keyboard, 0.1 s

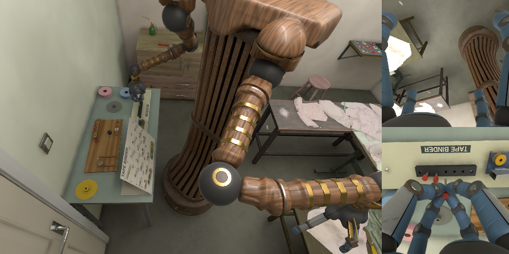R -296 1201 1157, 0 100 0, -69 0 -72, 7, tips 0 -13 178, 14 0 178, 0 14 178, -13 0 179. L 535 737 192, 0 100 0, -91 0 -42, 195, tips 0 110 179, 110 0 179, 0 -110 179, -110 0 179. Base. Camera 1339, 8 79 60, 100 -10 0

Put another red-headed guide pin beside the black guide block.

R> f2 x7
